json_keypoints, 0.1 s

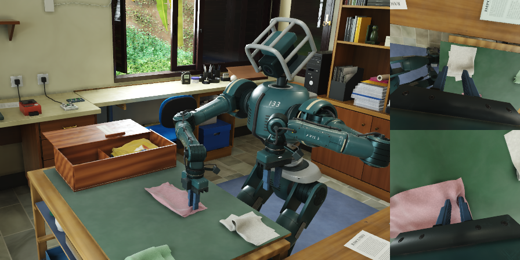R 480 40 31, 1 -2 -100, -1 100 -2, 19. L 352 298 193, -1 0 -100, 100 -8 -1, 34. Base. Camera 1230 1089 764, -55 -77 -32, -82 57 3
{"right": {"points": [478.6, 41.7, 150.8, 480.1, 20.2, 31.2, 479.9, 59.3, 30.5]}, "left": {"points": [352.9, 298.0, 312.6, 379.0, 296.0, 192.5, 325.5, 300.1, 192.7]}, "base": [0.0, 0.0, 0.000]}

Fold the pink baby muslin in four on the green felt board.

{"right": {"points": [477.7, 47.6, 150.8, 480.1, 22.0, 31.6, 479.8, 65.8, 30.2]}, "left": {"points": [352.9, 298.0, 312.5, 379.0, 295.9, 192.4, 325.5, 300.1, 192.7]}, "base": [0.0, -0.2, 0.000]}
